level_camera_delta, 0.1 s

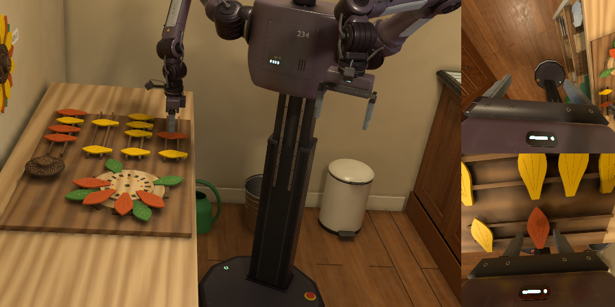R -124 900 1895, 0 100 0, -7 0 100, 62. L 332 559 1304, 0 100 0, -93 0 37, 110. Base. Camera 980, 5 46 88, 99 -10 0

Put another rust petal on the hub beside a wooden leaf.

R500508500 L501500500500500500500 B500500500
